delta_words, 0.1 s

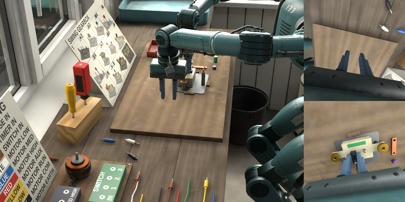R 115 887 1622, 0 100 0, 23 0 97, 15. L 35 831 1346, 1 100 0, -98 1 19, 27. Base. Camera 973, -1 54 84, 100 2 0

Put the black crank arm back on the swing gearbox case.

R right 1 down 9 tipaway 0 close 14 L tipaway 0 B500500500
